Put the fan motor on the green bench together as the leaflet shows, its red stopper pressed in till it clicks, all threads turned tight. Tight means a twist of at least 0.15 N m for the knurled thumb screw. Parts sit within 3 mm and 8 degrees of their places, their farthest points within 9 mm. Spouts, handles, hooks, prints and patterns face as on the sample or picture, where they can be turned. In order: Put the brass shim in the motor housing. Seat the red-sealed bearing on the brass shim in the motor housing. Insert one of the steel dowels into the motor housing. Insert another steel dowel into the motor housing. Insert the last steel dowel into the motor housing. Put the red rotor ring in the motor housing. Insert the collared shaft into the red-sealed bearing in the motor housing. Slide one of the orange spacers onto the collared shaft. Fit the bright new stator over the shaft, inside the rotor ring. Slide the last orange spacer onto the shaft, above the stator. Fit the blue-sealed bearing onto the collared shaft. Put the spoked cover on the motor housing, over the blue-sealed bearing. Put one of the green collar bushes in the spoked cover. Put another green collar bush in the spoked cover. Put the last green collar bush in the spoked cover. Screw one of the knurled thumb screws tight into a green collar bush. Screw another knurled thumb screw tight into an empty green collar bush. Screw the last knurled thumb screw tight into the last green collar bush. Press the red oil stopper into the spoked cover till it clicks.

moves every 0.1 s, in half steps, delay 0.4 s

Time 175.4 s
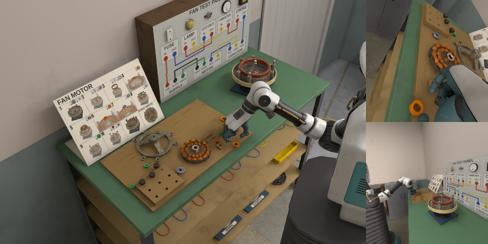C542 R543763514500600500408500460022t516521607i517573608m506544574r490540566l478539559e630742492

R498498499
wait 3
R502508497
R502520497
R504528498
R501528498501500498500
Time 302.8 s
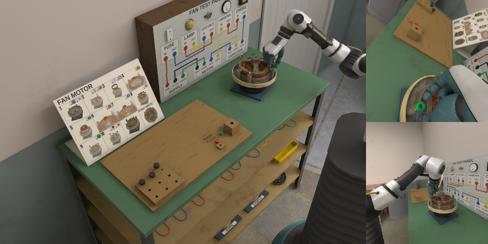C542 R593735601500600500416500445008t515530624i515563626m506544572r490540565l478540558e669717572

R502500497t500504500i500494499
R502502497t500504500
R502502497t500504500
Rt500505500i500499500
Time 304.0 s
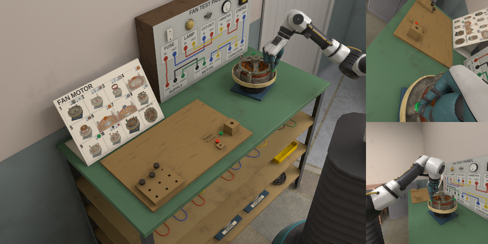C542 R593736601500600500416500445000t515541624i517551626m506544572r490540564l479539558e669717571

R504528500t502513496i503484494m500500497r500501498l500501498
Rt502514495i503483493m500500497r500501498
Rt501515495i501482493r500501498l500501498
Rt502516494i502481492m500501498
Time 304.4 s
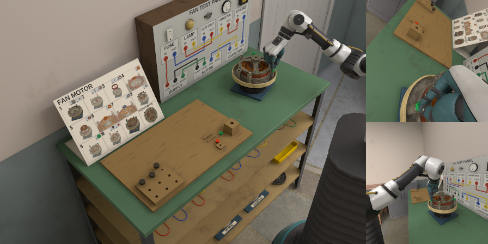C542 R593736601499600501416499445000t515541624i516552626m506544569r490540561l479540555e669717571

R502522501r500501498
R500512500m500501498l500501499
R501502498
R499492497r499501499
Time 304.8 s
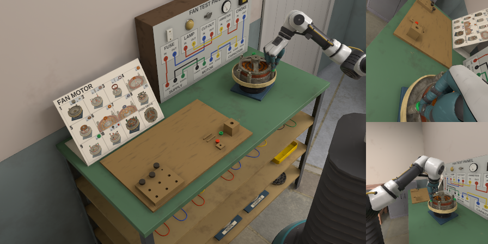C542 R593736601499600501416499445000t514542624i516552626m506544565r490541558l478541552e670717571

R499482497t502514495i503483493m500500501r499501500
R500474496t501506497i501492496m500499505r500500503l501499503
R501468494t501492500i499508500m500498508r500498508l501497505
R500468496t501484500i498519500m500500506r500499506l500498504
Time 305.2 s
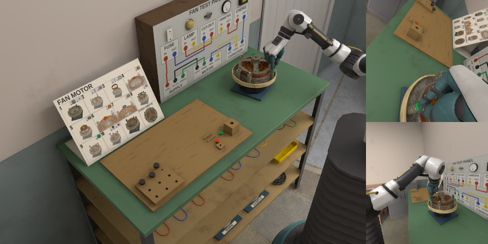C542 R593736601500600500416500445000t515542624i517552626m506545563r490542557l478542551e669717572

R499476497i499516501m500500503r500500503
R499486497i499510500m500500502r500500502l500500502
Rm500500502r500500502
R502496497m500500502
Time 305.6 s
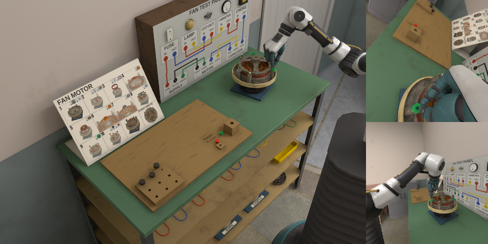C542 R593731601500600500416500445000t515538624i516554625m506543569r490541562l479540555e669715572

Rm500500502r500500501l501500502
Rr500499501
B501506502
Rl500500501 B503516506
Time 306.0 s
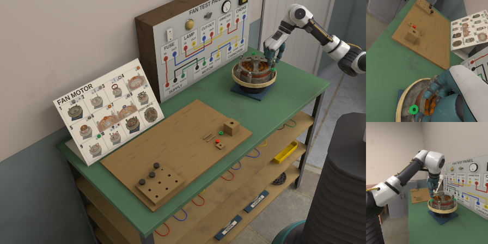C542 R593729601500600500416500445015t515526624i515568625m506544572r490541565l478539557e668714573

B506528510
B508538514
B510547517
B511555520
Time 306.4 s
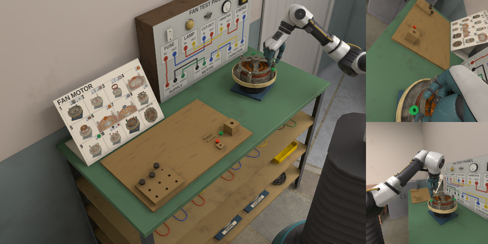C542 R592730600500600500417500445016t515525624i515568625m506543574r490540566l479539559e667714572

B512561522
B512564523
B513565524
B513565524
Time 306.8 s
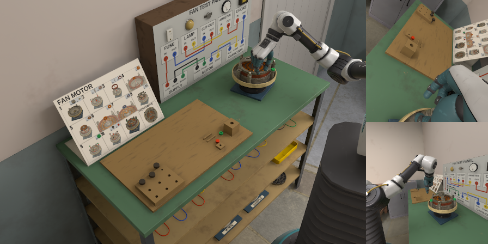C542 R574729582500600500419500441016t515525624i515568625m506543574r490540566l478539560e653715560

B512563523
B511558521
B510552519
B508543516
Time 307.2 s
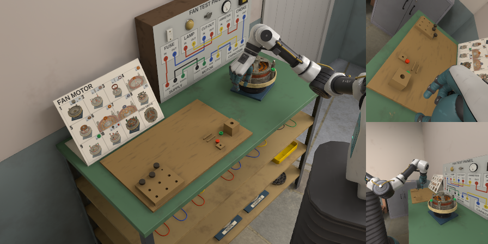C542 R549729554500600500424500436016t515525624i515568625m506543574r490540566l478539560e630715539

B507534512
B505523508
B503512504
hold
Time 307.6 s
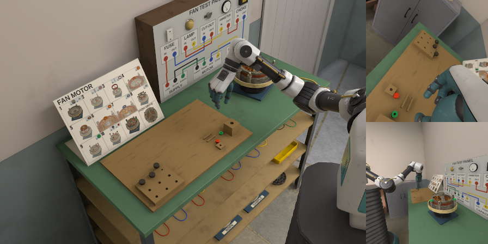C542 R528729528500600500428500431016t515525624i515568625m506543574r490540566l478539560e609714517

hold
hold
hold
hold
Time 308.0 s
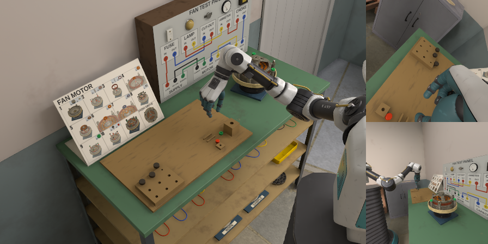C542 R521729519500600501429500430016t515525624i515568625m506543574r490540566l478539560e601714507

hold
hold
hold
R503498499500502500500
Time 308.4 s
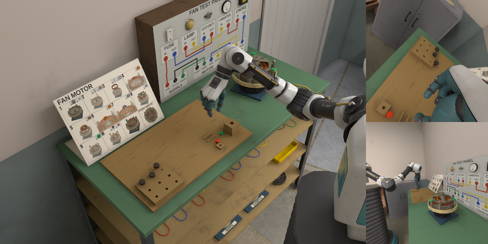C542 R522730520500600500429500430016t515525624i515568625m506543574r490540566l478539560e601714507

R504504498503510499500
R506512499508520498500
R506522501511528497500
R506526501513534498500
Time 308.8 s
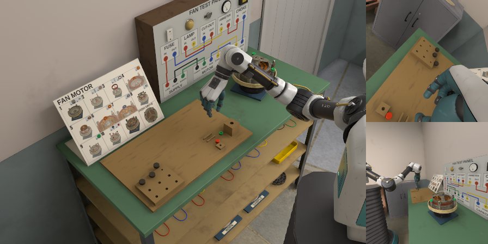C542 R521729519500600500429500430016t515525624i515568625m506543574r490540566l478539560e601714507

R508528502513538498500
R508528502514538499500
R507528504514538499500
R506528501513536501500
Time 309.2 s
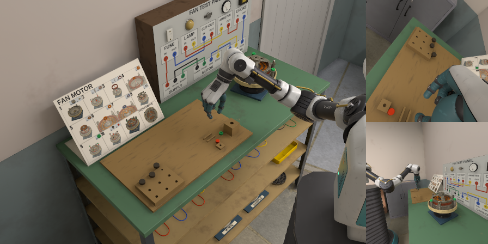C542 R522732520502600504421504439016t515525624i515568625m506543574r490540566l478539560e605716506

R506528501515536502500
R508530502515536502500
R508530502517538503500
R508528502517536503500
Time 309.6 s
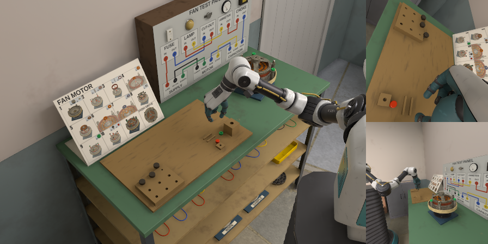C542 R524739521505599513408509462016t515525624i515568625m506543574r490540566l478539560e611721504

R508528502517536503500
R507528504517536503500
R507530504517536506500
R507530504517536506500
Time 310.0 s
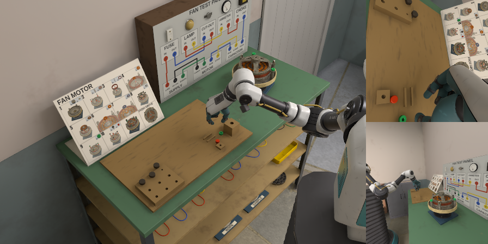C542 R525746523508597523401510492016t515525624i515568625m506543574r490540566l478539560e614729498

R508530502517534506500
R507528504519534507500
R507526504516530508500
R506520501515524507500
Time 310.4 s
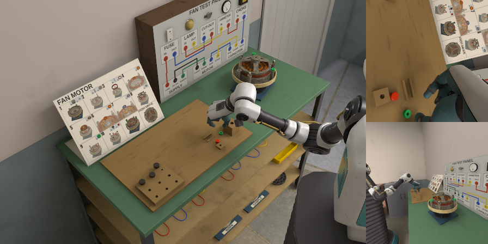C542 R526752524510595530401506515016t515525624i515568625m506543574r490540566l478539560e613738486

R503508499510514504500
R501502498
hold
hold
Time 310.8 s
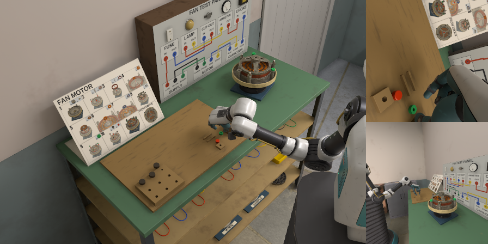C542 R528758526513592537408498538016t515525624i515568625m506543574r490540566l478539560e612745474

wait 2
R503506502
R506516506
R508524510
R507526511
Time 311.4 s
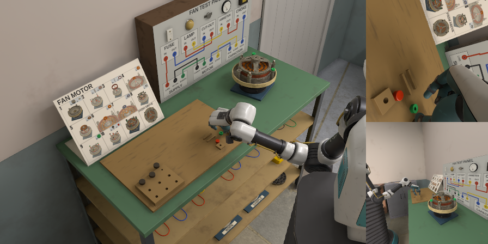C542 R528760526514590540410495544016t515525624i515568625m506543574r490540566l478539560e611747470

R506524509
R503518507
R502508504
hold
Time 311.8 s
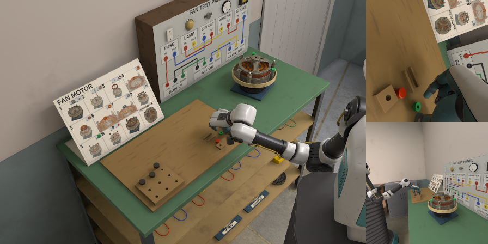C542 R529763528514590540410495544016t515525624i515568625m506543574r490540566l478539560e613747471

hold
Rt500504500i500496500
hold
Ri500495500
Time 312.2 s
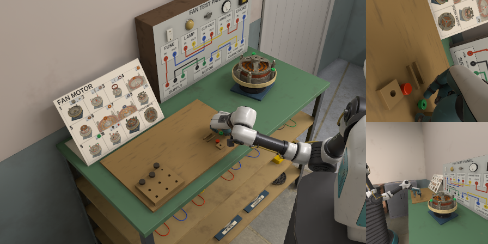C542 R530767529514590540410495544016t515525624i515568625m506543574r490540566l478539560e615746471

R499498497t500504500i500495500
Ri501495500
Rt501504500i501495500
Rt501504500i500495500
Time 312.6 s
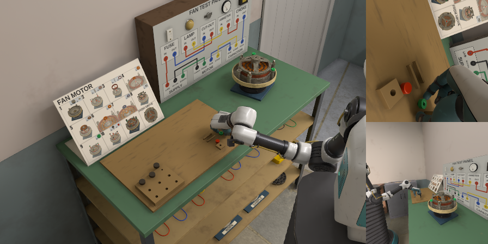C542 R530767530514590540410495544011t514528624i515565625m506543574r490540566l478539560e615746471

Rt501504500i500495500
Rt501504499i500496498
Rt502510497i502491496m500500497r500500497l501500498
Rt502514495i502487494
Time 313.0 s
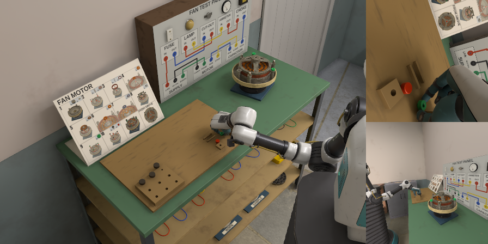C542 R530767529515590540410495544006t514531624i516560626m506544574r490540566l478539560e615746471

Ri502488496m500500497r500500497l501500497
Rt502513496m500500497r500500497l501500497
Rm500500497
Rm500500497r500500497l500500498
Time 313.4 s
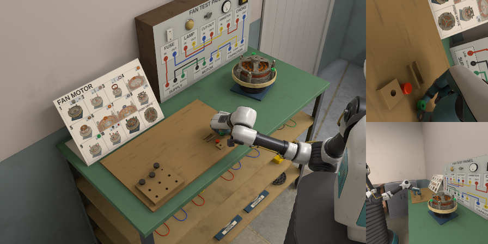C542 R530767529514590540410495544003t514532624i516557625m506544572r490540564l479539559e615746471

Rm500500497r500500497l500500498
R501490498500502500500
R501478498m500500497r500501498l500501498
R499456497499506502500
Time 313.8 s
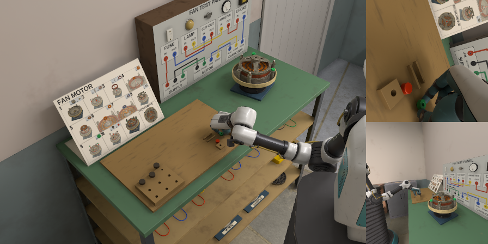C542 R530767529514590540410495544002t514533624i516557625m506544569r490540561l479539555e615746471

R498430499499510502500m500500497r500501498l500501498
R500410504499516502500
R503398514499520502500
R512406533497524501500m500501499r499502499l500501499
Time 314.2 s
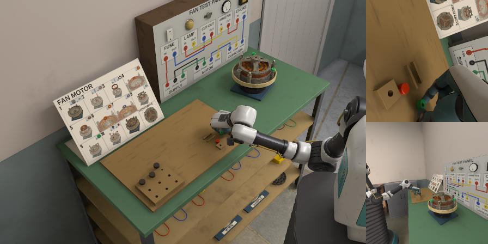C542 R530765529515591540411495545002t514533624i516557625m506544566r490540558l479540553e615746472

R522424563498526499500
R531446587498524499500
R535462599500524500500
R537472600500522500500
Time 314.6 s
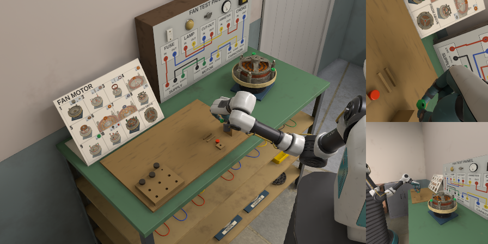C542 R530747531518591537417494555002t514533624i516557625m507544563r490541557l478541551e608743476

R535476599500522500500
R535476599500522500500
R535476599503522499500
R535476599503522499500
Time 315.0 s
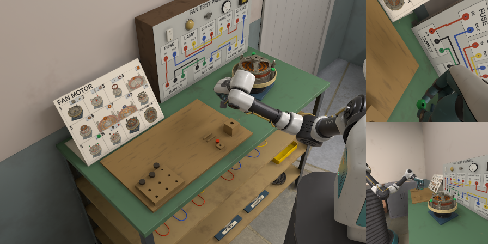C542 R536738547523592532426495567003t514533624i516557625m507545563r490543556l478542551e608733492

R535476599503520499500
R536476602503520499500
R536476602503522499500
R535482596504522498500
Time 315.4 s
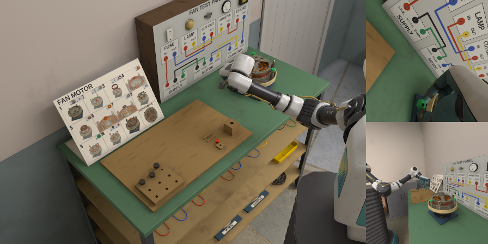C542 R544734570529592527439496579003t514533624i516557625m507545563r490543556l478542551e610723503

R530490589504520498500
R523502566504514498500
R512514533
R505516510
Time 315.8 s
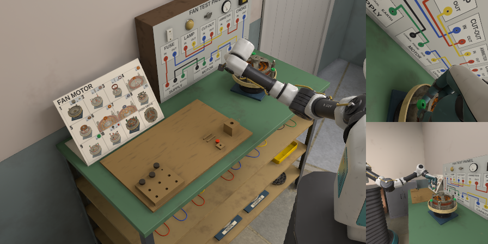C542 R551730592533591523452496588003t514533624i516557625m507545563r490543556l478542551e603714507

hold
hold
hold
R500504496
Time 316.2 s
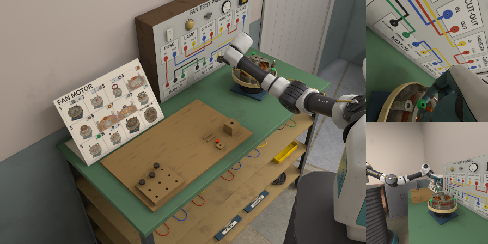C542 R555731604536591521460495591003t514533624i516557625m507545563r490543556l478542551e593707509

R503514495502500501500
R503518495
R503514495
R501510494
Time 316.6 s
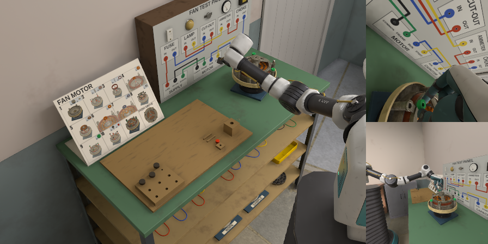C542 R555732604536591521459495591003t514533624i516557625m507545563r490543556l478542551e594708508

R500508496
R500504496502500501500
R502502497
hold
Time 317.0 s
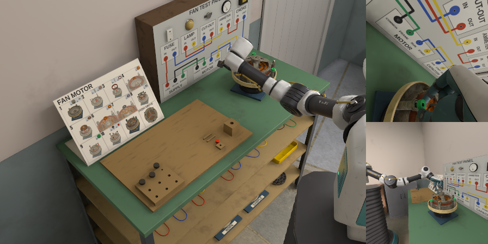C542 R555736604536591522460494591003t514533624i516557625m507545563r490543556l478542551e595709508

hold
R502500497
hold
hold
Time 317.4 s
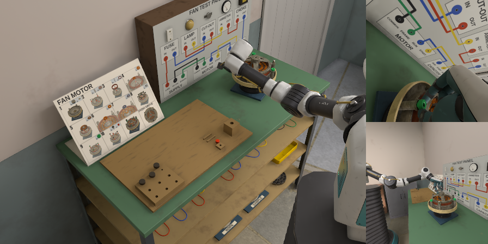C542 R555737603536591523459493591002t513534623i516557625m507545563r490543556l478542551e595710508

hold
Rt502506498i501494498
Rt500499500i500499500
Rt500498500i500502500
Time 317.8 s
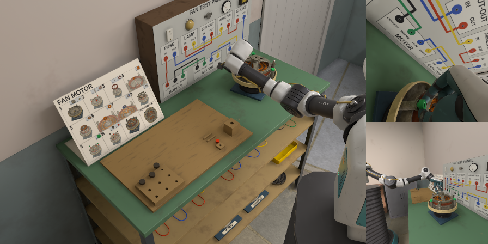C542 R555737604536591523460493591002t513534623i516557625m507545563r490543556l478542551e595710508

Rt500496500i499504500
Rt501494500i499508499m500500502r500499502l500499501
Rt502495501i499509500m500497504r501497503l501498505
Rt502498501i500506501m500500505r500498506l500499504
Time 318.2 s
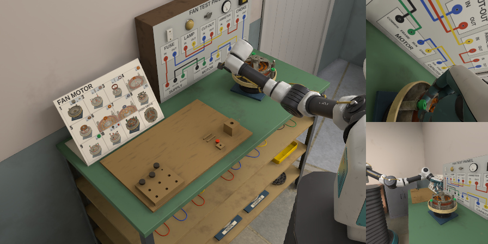C542 R555738604536591523459493591004t513532624i516558625m507545563r490543556l478542551e595710508

Ri500502501m500498505r500499504l501498504
R502494497498500503500t501500500i500499500m500500507r500500503l501499504
R504492498494500513500r500500502l501500504
R506492499491500523500r500500502
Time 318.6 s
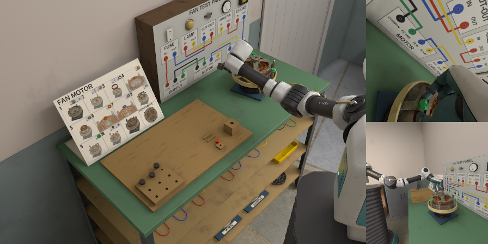C542 R555738604536591522460493591013t514527624i515567625m507543566r490540559l478540554e595710507

R510490499487500529500m499501502r500500502
R508492498486498531500r500500502l500500501
R508490498487498532500r500500502
R507492497487500532500
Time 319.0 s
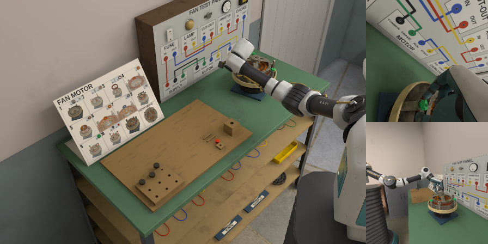C542 R555738603531593520460494591013t515527624i515567625m507543573r490540563l479539558e596710508

R506490499487500529500
R504490498488500519500
R503488499492500509500
R500488500493500500500
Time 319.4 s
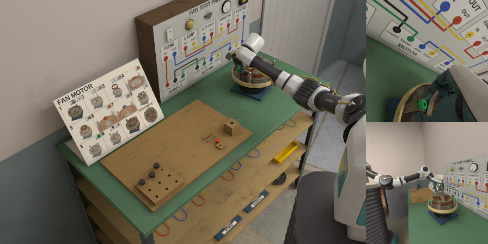C542 R555737603510599511460494592014t515527624i515567625m506544574r490540565l479539560e607708512

R500486500492500498500
R499486497t500505500i500495500
R502484497
R502486497i500495500
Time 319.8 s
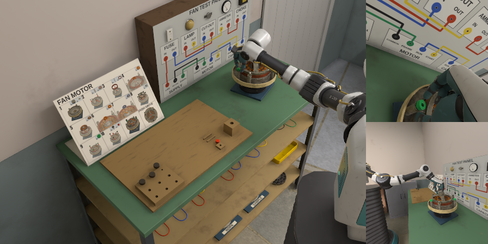C542 R555736604498600503461496592014t515527624i515567625m506544574r490540566l479539560e612704514

R504486498t500504500i501495500
R502492497t500504500i501495500
R502496497t500504500i501495500
R500500496t500504500i500495500
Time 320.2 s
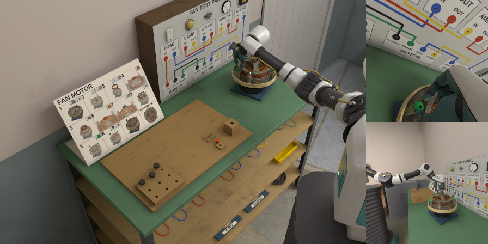C542 R555734604500600500461500592009t515530624i515564626m506544574r490540566l479539560e608703515

R503500495t500504500i500495500
R503502495t499504500i500495500
R502500497t500504500i501496500
R502504497t500504500
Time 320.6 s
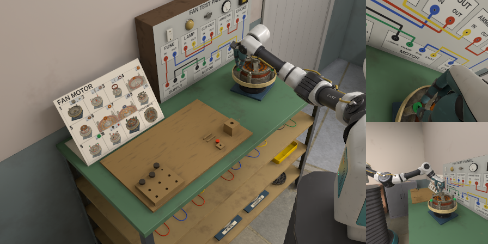C542 R555733604500600500461500592001t515535624i516558626m506544574r490540566l479539560e608702515

R500508496t500502499i500496499
R501514494t501507497i501491497m500500499r500500499l500500499
R501520494t501512496i502486495m501500497r500500497l501500497
R501524494498500499500t502516494i503482493
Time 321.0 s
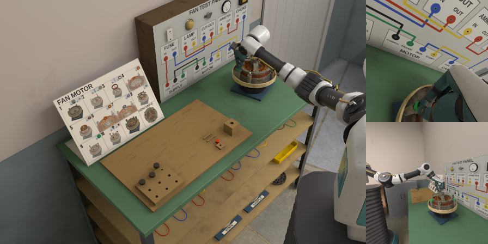C542 R555734604500600500461500592000t515539625i517552626m506544574r490540566l479539560e608703515

R500528493t503517494i504481492m500500497r500500497l501501497
R498532492i503482492m500500497r500500497l501500498
R496536491m500500497l500500498
R496538491m500500497r500500497l500500498
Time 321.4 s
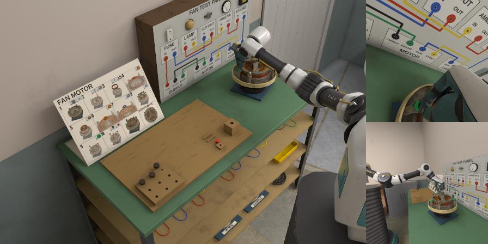C542 R556735604500600501461499592000t514541624i517551625m506544572r490540564l479539558e609703514

R495538490m500500497l500500498
Rm500500497r500501497l500501498
Rm500500497l500501498
Rm500500497l500501498
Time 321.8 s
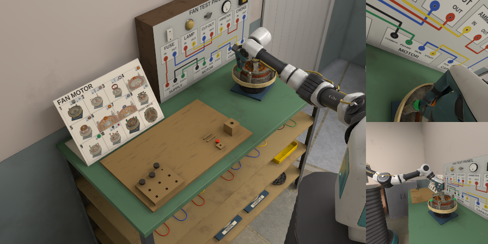C542 R556736605499600502461497592000t514542624i518550625m506544569r490540561l479540555e609704514

Rm500501498r499501499
R493534489l500501499
R493524489m500501499r500501499
R492510490r500502499
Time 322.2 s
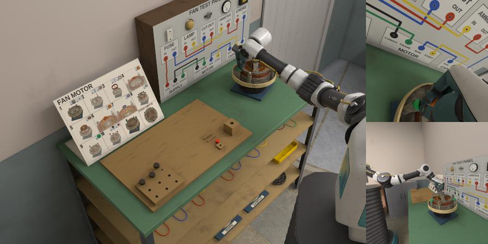C542 R557736605499600503461497592000t513542624i518550625m506544565r490541557l479541552e609704514

R491498492
R491486492t503515494
R494474491t503510496i501489495m500499503r500499502l500499501
R493468489500496500500t502501499i499500499m500498507r500499504l501497503
R479472466500488500500t502483501i498519501m500499507r500497507l501498507
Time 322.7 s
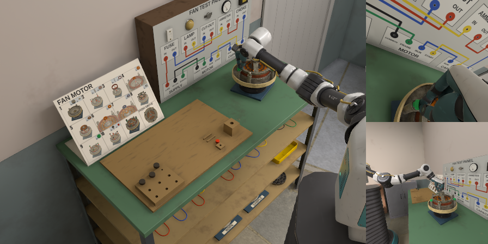C542 R556736605500600502461498592000t513542624i518550625m506545563r490542556l478542551e609703514

R459486440500476500500t501482501i498521501m500499508r500499507
R443502418499468502500i499517500m500500506r500499505l500500504
R435510411499464502500t500493500m500500503
R431514406499462502500r500500502l500500501
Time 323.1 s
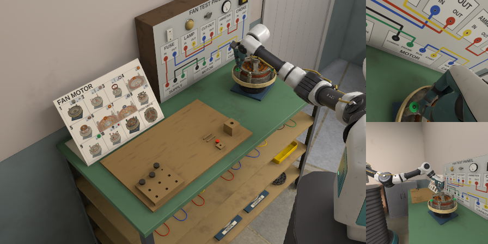C542 R554732604500600500460500592000t514541624i517551625m506544566r490542558l478540552e608702515

R430516408499462502500r500500501
R428516407499460502500
R430516408499460502500
R431514406499462502500
